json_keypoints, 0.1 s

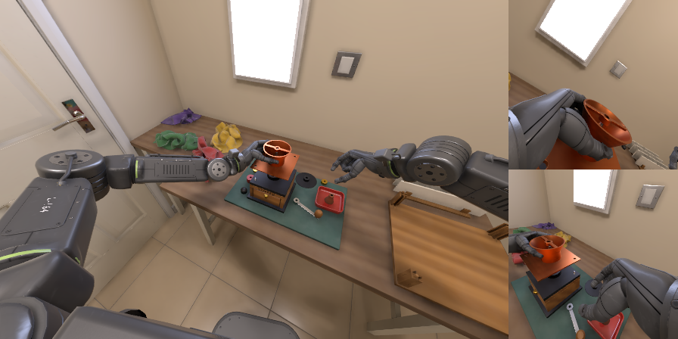R 500 -155 228, -5 52 -85, 100 10 0, 21, tips 13 16 104, 12 63 105, 5 36 62, -8 34 55, -18 33 50. L 579 23 216, 14 -98 -16, -99 -12 -11, 60, tips 12 -1 105, 17 -80 106, 3 -68 106, -10 -69 102, -24 -89 85. Base. Camera 135 14 573, 70 13 -70, 18 -98 0
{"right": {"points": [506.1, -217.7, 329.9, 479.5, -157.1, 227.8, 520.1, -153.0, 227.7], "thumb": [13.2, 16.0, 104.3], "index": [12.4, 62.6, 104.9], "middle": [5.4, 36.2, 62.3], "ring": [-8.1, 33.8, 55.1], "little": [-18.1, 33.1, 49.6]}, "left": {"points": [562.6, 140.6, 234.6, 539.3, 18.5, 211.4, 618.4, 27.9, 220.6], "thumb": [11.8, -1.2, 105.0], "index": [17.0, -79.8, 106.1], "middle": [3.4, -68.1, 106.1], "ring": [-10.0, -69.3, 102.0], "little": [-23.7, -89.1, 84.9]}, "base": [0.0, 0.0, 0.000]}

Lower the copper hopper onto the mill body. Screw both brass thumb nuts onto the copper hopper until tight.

{"right": {"points": [506.0, -217.7, 330.0, 479.2, -157.1, 227.8, 520.1, -153.1, 227.8], "thumb": [13.6, 16.0, 104.3], "index": [12.3, 62.5, 104.9], "middle": [5.4, 36.7, 62.1], "ring": [-8.1, 34.1, 54.9], "little": [-17.9, 33.1, 49.3]}, "left": {"points": [562.8, 140.2, 227.8, 546.9, 18.9, 205.5, 611.2, 26.6, 212.9], "thumb": [13.1, -17.5, 105.3], "index": [17.8, -77.6, 107.2], "middle": [4.0, -55.2, 103.1], "ring": [-10.0, -69.2, 102.0], "little": [-23.7, -89.5, 84.7]}, "base": [0.1, -0.1, 0.000]}
